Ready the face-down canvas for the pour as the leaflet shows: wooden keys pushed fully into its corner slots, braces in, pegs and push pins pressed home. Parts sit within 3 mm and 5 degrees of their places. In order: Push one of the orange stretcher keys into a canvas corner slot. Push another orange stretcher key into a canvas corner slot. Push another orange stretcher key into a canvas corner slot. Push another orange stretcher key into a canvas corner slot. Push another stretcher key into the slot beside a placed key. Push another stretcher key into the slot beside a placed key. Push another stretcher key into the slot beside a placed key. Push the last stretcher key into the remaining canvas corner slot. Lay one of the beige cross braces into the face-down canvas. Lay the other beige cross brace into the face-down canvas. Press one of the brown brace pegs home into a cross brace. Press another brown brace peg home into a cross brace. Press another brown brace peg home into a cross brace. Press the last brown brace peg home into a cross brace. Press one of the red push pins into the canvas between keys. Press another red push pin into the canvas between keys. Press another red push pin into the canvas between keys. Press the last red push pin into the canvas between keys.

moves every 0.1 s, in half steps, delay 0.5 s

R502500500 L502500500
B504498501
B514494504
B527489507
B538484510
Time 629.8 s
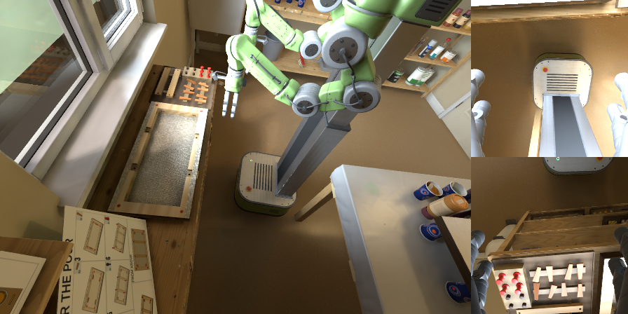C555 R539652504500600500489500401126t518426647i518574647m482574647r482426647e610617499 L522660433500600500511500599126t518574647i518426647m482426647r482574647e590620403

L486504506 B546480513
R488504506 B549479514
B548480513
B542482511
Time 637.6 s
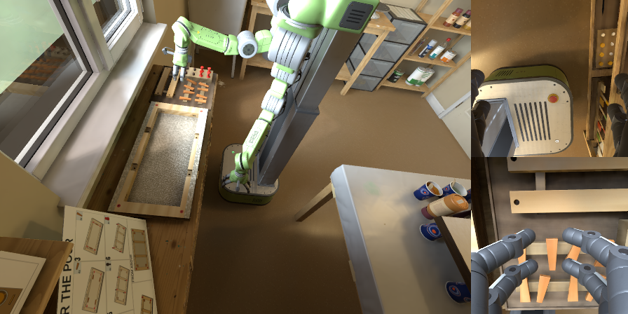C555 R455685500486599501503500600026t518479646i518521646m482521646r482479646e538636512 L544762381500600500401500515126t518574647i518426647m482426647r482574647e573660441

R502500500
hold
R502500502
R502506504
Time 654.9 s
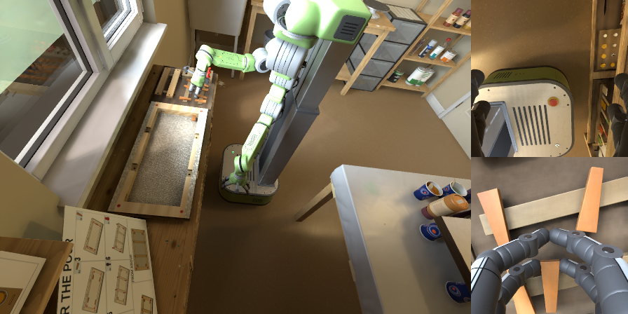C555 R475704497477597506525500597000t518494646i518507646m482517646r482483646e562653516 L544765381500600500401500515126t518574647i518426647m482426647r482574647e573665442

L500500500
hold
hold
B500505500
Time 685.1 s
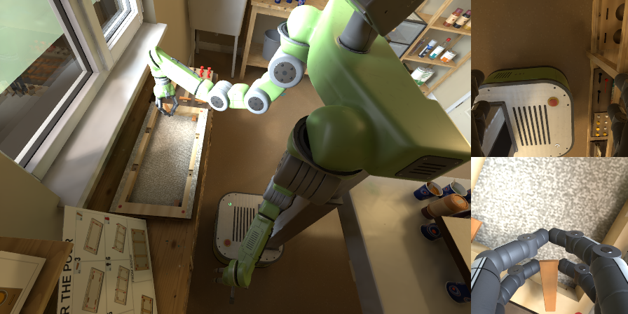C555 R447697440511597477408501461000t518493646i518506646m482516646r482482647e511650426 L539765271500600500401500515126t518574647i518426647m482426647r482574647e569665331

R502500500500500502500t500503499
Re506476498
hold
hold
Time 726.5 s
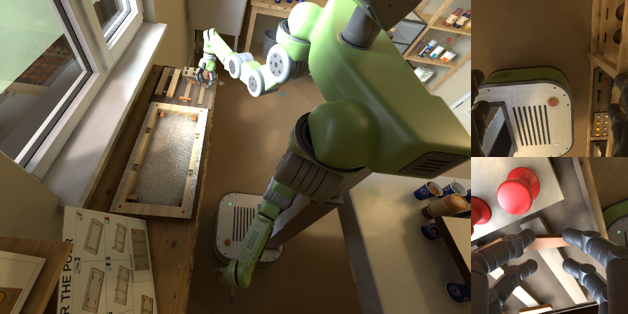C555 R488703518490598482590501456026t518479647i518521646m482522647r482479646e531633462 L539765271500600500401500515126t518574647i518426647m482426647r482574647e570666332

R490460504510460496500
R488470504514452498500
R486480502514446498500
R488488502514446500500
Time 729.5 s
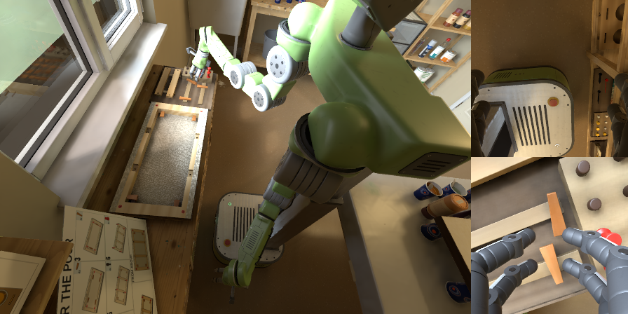C555 R475693519478597509537500593026t518479647i518521646m482522647r482479646e533634450 L539765271500600500401500515126t518574647i518426647m482426647r482574647e570667332

hold
R502498498
hold
B500499500
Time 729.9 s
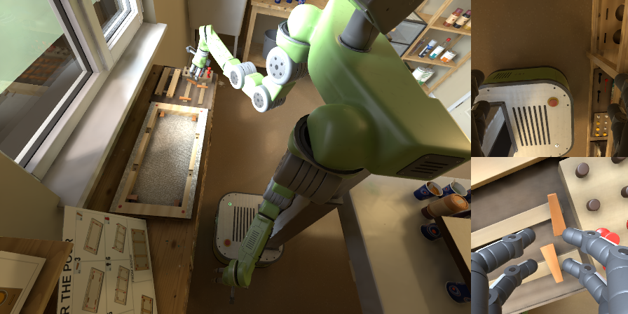C555 R475689519477597509537500593026t518479647i518521646m482522647r482479646e533635450 L539765271500600500401500515126t518574647i518426647m482426647r482574647e570668332

B500492500
B500480500
B500467500
B500458501
B500453501
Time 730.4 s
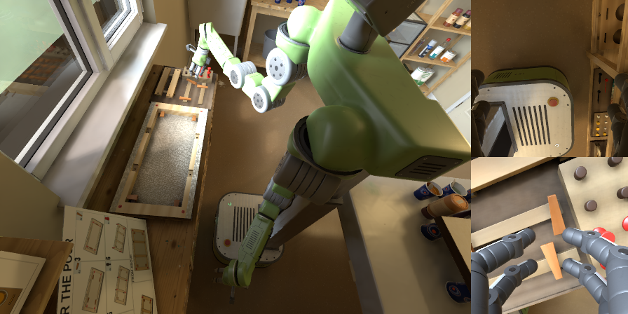C555 R475689519478597509537500593026t518479647i518521646m482522647r482479646e532634450 L539765271500600500401500515126t518574647i518426647m482426647r482574647e570668333

B500452500
B500456500
B500466501
B499479501
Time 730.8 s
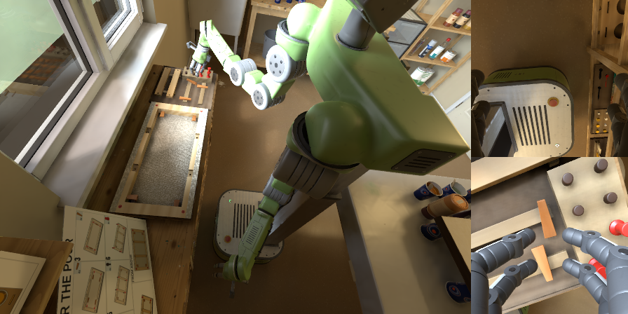C555 R476688531478597509537500593026t518479647i518521646m482522647r482479646e533634463 L540765283500600500401500515126t518574647i518426647m482426647r482574647e571668345

B499492500
hold
hold
hold
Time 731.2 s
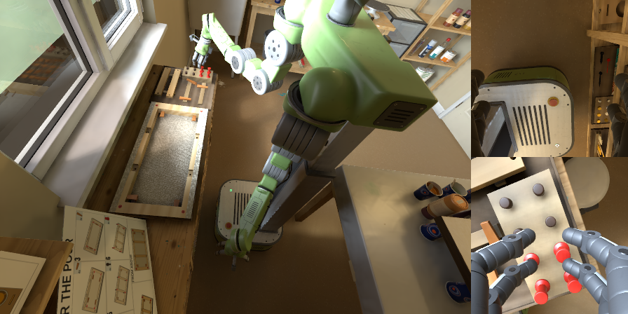C555 R476690550478597508537501593026t518479647i518521646m482522647r482479646e534634482 L541765302500600499401500515126t518574647i518426647m482426647r482574647e571668364

hold
hold
hold
hold
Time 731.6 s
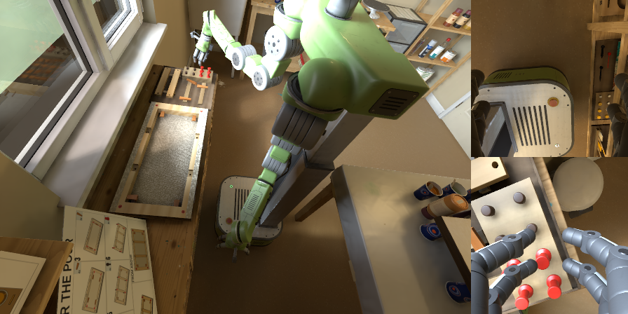C555 R476688552477597509537500593026t518479647i518521646m482522647r482479646e534634483 L541765304500600500401500515126t518574647i518426647m482426647r482574647e571668366

hold
hold
R498496490
R493494478500496502500
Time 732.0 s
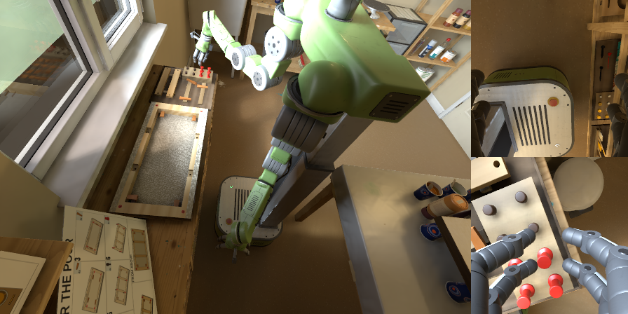C555 R476689553478597508537500593026t518479647i518521646m482522647r482479646e534634484 L541765305500600499401500515126t518574647i518426647m482426647r482574647e572668366

R485490450502492504500
R476486423502490504500
R471486407502486504500
R469490403500486506500
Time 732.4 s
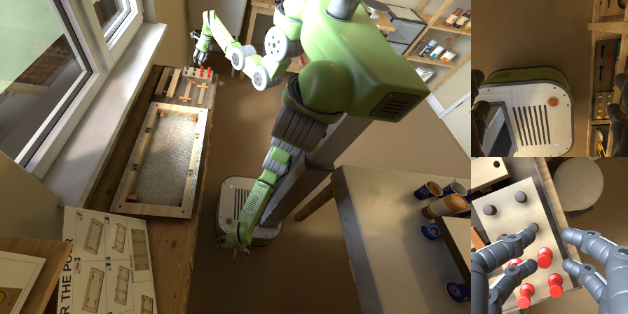C555 R476689552478597509537500593026t518479647i518521646m482522647r482479646e534634483 L541765304500600500401500515126t518574647i518426647m482426647r482574647e572668366

R467498401500486506500
R467504401500484506500
R467508403500484506500
R467514403500486506500
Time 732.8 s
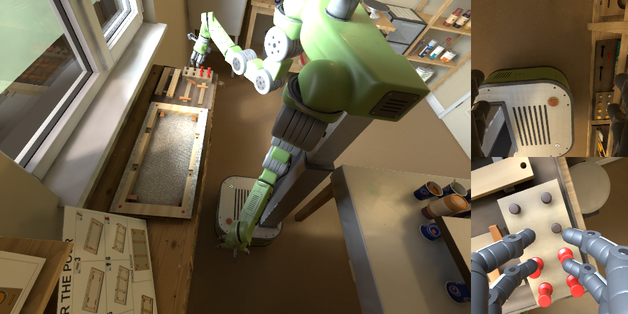C555 R471686537474596509529499596026t518479647i518521646m482522647r482479646e536638473 L541765304500600500401500515126t518574647i518426647m482426647r482574647e572668366

R467520401500486506500
R467526403498486506500
R469530407498486506500
R471530417500486506500
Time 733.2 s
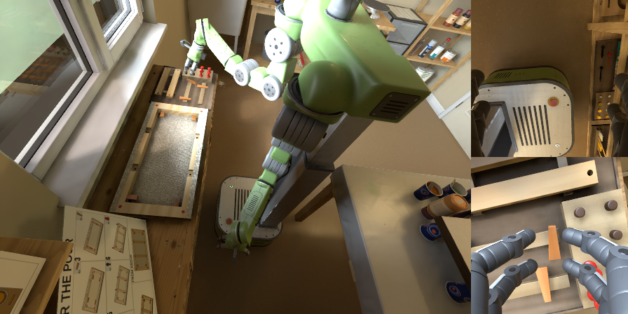C555 R463687516469595506519499598026t518479647i518521646m482522647r482479646e539643462 L541765304500600500401500515126t518574647i518426647m482426647r482574647e572668366

R482522443500490504500
R491510470
R498506486498498502500
hold
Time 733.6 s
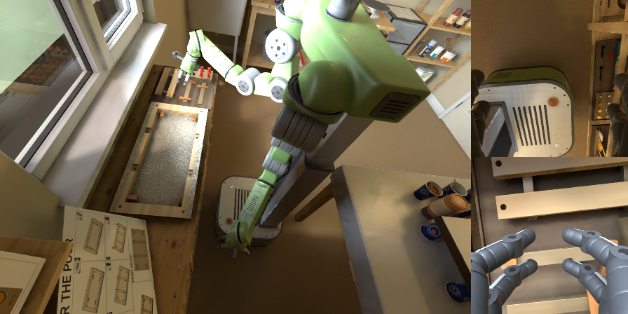C555 R457692497465594504510500600026t518479647i518521646m482522647r482479646e542647453 L541765304500600500401500515126t518574647i518426647m482426647r482574647e572668366

hold
hold
hold
hold
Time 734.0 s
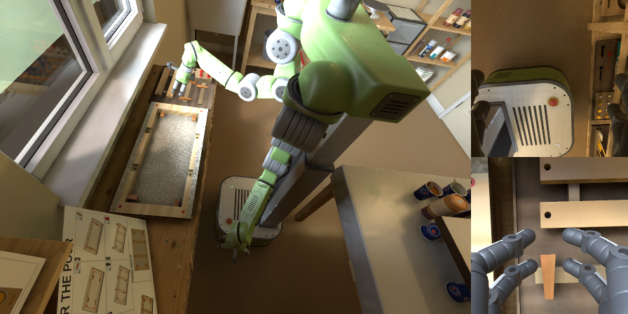C555 R453696486463593502504499600026t518479647i518521646m482522647r482479646e544649450 L541765304500600500401500515126t518574647i518426647m482426647r482574647e572668366

hold
R502498502
hold
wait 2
R502506500
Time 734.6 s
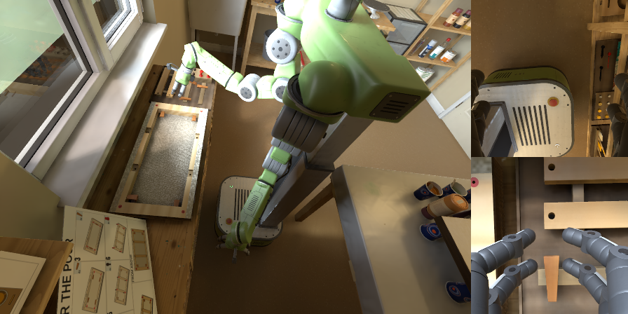C555 R453696486463593501503500600026t518479647i518521646m482522647r482479646e544649450 L541765304500600500401500515126t518574647i518426647m482426647r482574647e572668366

R502514500
R502528500
R502538500
R502532500
R500518500
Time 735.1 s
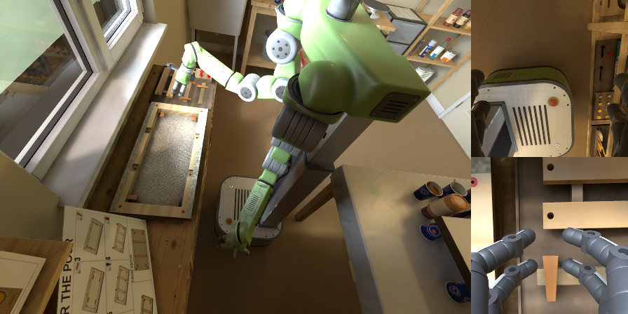C555 R453697486463593501503500600026t518479647i518521646m482522647r482479646e544649451 L541765304500600500401500515126t518574647i518426647m482426647r482574647e572668366

hold
R502500498
hold
Rt500505500i500496500m500495500r500504500
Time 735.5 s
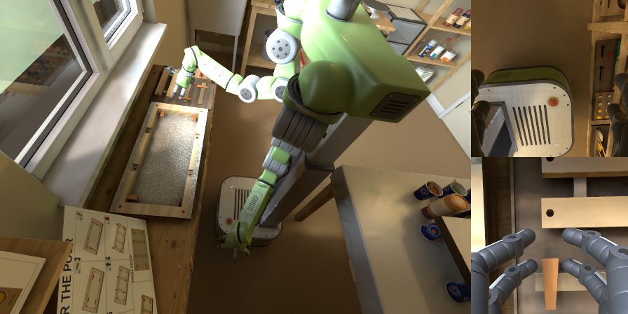C555 R453703487463593501503500600026t518479647i518521646m482522647r482479646e544652450 L541765304500600500401500515126t518574647i518426647m482426647r482574647e572668366

hold
Rt500505500i500496500m500495500r500504500
Rt500505500i500495500m500495500r500505500
Rt500505500m500499500r500502500
